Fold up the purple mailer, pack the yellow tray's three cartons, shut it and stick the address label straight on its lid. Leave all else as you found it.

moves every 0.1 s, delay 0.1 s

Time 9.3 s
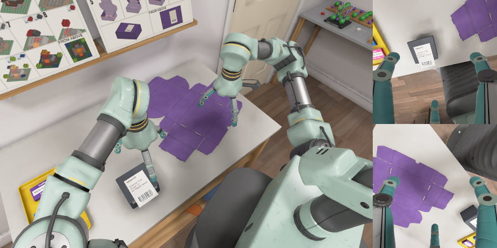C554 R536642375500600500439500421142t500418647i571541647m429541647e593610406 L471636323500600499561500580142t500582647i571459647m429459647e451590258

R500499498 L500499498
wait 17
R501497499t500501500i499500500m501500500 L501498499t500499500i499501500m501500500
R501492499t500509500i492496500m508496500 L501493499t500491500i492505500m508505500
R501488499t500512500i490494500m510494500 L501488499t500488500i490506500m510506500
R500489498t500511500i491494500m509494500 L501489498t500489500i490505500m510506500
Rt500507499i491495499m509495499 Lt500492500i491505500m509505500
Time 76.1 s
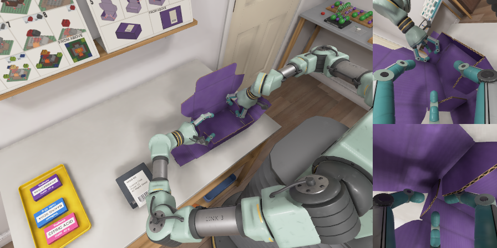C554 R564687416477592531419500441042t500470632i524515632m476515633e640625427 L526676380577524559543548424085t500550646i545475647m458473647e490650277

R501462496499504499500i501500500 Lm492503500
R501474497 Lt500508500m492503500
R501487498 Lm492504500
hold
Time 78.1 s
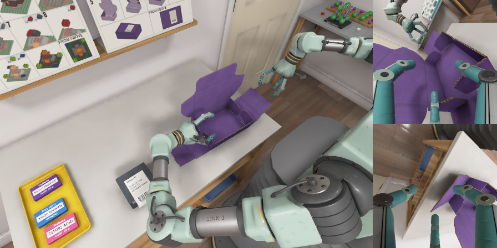C554 R605676435467593484423464448081t500452647i542524646m458524647e691615422 L526676380577525559543548424087t500552647i545475647m456474647e490650277

R495529498 Lt500503500i499500500m496503500
R497514498 Lt500497499i494503499m504504499
Lt500493499i489506499m509506499
Lt500494499i491505499
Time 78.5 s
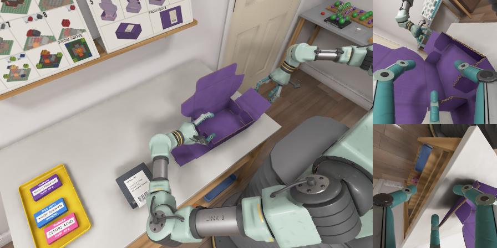C554 R604688435463591479425458450081t500452647i542524646m458524647e690621421 L526676380577525559543548424082t500549647i543475647m459474646e490650277

Lt500500499i497501500m501503500
Lt500504500i503498500m496500500
Lt500506501i505497501m494499501
R500498499 Lt500507501m493499501
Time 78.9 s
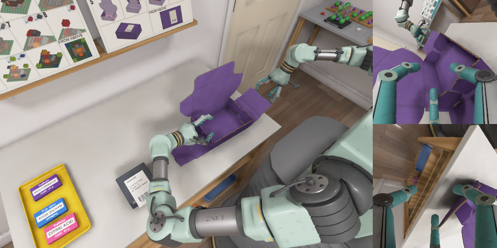C554 R604688435463591480425458450081t500452647i542524646m458524647e690621421 L526677380577525559543548424067t500541645i536479646m466477646e490651276

Li504498500
Lt500506501m493500501
hold
Lt500506500m493500500
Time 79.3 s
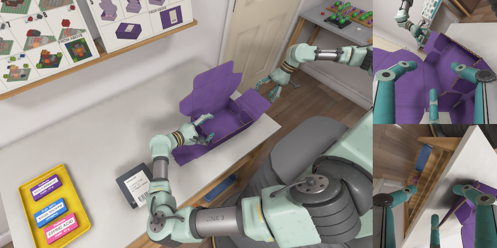C554 R604688435463591480425458450081t500452647i542524646m458524647e690621421 L526677380577524559543548424074t500544646i541476646m464476646e490651276

Li501499500
Lm493500500
R493497495497500505500 Li501499500
R481494488493499512500
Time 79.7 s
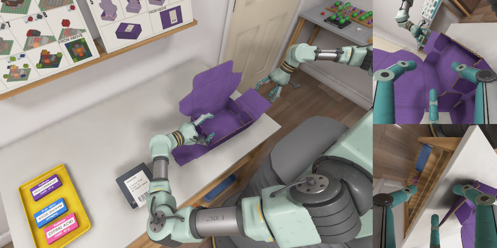C554 R604688435463591480425458450081t500452647i542524646m458524647e690621421 L526677380577524559543548424076t500545646i542476646m464475646e490651277

R470490481489499518500
R464486476487499520500
R462485475487500520500
R461488474487500520500
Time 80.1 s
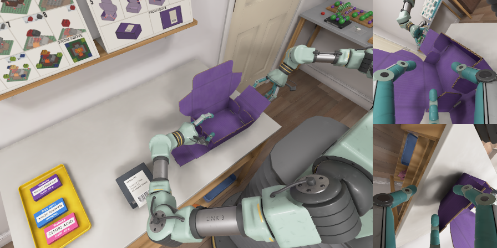C554 R595685429448580470434440454081t500452647i542524646m458524647e689624420 L526677380577524559543548424076t500545646i543475646m464475646e490651277

R460494473488500519500
R461499474489500517500
R463498475492500512500
R465492477m499500500
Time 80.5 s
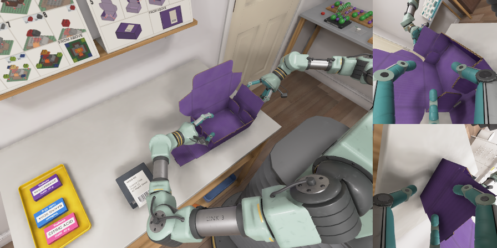C554 R581681420432561459450421465081t500452647i542524646m458524647e685633419 L526677380577524559543548424076t500545646i543475646m463475646e490651277

R467489477501500499500
R469491478506500491500
R472500480510500484500i500502501
R476508483514501478500i501503501
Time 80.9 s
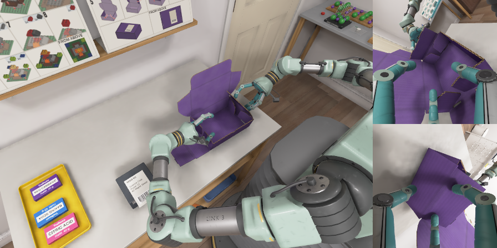C554 R570679412431559457452419466080t500452647i542522646m458524647e678635420 L526677380577525559543548423077t500545646i543475646m463474646e490650277

R483510489514501480500
R492507495510501487500i501503501
R498503499
hold
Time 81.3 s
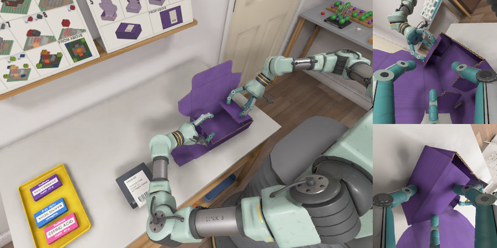C554 R563682408446578467436437456082t500452647i542526647m457524647e665629426 L526677380577524559543548424077t500545646i543475646m463474646e490651277

Ri500499501
hold
R500500499501500498500t500507497i496495500m506497498
R499502499504500495500t500512492i491493494m511494492
